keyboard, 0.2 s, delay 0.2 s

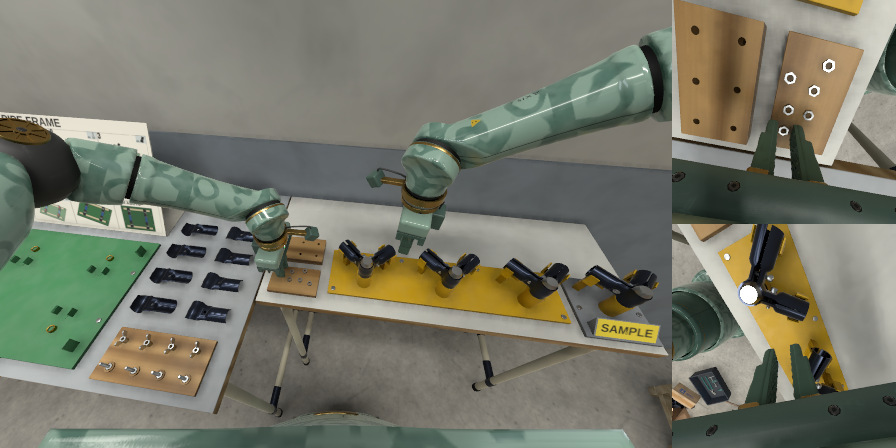R 141 424 304, 0 100 -1, 33 1 94, 16. L -134 558 324, 0 100 0, -14 0 -99, 15. Base. Head 0 50. Camera 584, 0 77 64, 100 0 0

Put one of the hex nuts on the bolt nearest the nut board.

L> r3 x15
